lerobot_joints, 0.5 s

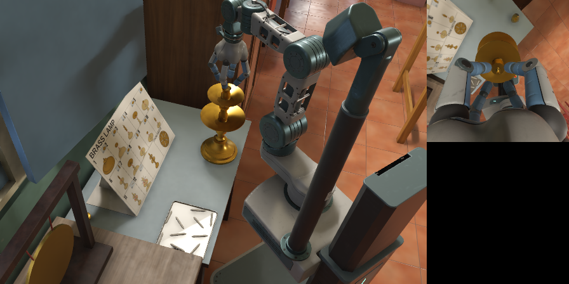R joints -2 -3 -11 108 1 83 148, 499 25 369, 0 0 -100, -81 -58 0, 43, tips 0 -31 157, 31 0 158, 0 31 158, -31 0 157. Torso joints 571. Base. Camera -376 748 1217, 55 -43 -72, -56 -83 7
{"j1.pos": -1.9, "j2.pos": -2.6, "j3.pos": -11.2, "j4.pos": 107.7, "j5.pos": 0.8, "j6.pos": 83.4, "j7.pos": 147.9, "grip.pos": 27, "thumb_x.pos": 0.0, "thumb_y.pos": -31.1, "thumb_z.pos": 157.4, "index_x.pos": 31.1, "index_y.pos": 0.0, "index_z.pos": 157.7, "middle_x.pos": 0.0, "middle_y.pos": 30.5, "middle_z.pos": 157.6, "ring_x.pos": -31.0, "ring_y.pos": 0.0, "ring_z.pos": 157.4, "t1.pos": 571.2, "forward.pos": 0.0, "left.pos": 0.0, "turn_left.pos": 0.0}

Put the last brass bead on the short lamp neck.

{"j1.pos": -5.4, "j2.pos": -8.1, "j3.pos": -13.3, "j4.pos": 111.1, "j5.pos": -0.8, "j6.pos": 81.6, "j7.pos": 144.7, "grip.pos": 6, "thumb_x.pos": 0.0, "thumb_y.pos": -13.2, "thumb_z.pos": 157.6, "index_x.pos": 13.8, "index_y.pos": 0.0, "index_z.pos": 157.9, "middle_x.pos": 0.0, "middle_y.pos": 13.5, "middle_z.pos": 157.8, "ring_x.pos": -13.9, "ring_y.pos": 0.0, "ring_z.pos": 157.6, "t1.pos": 572.0, "forward.pos": 0.0, "left.pos": 0.0, "turn_left.pos": 0.0}
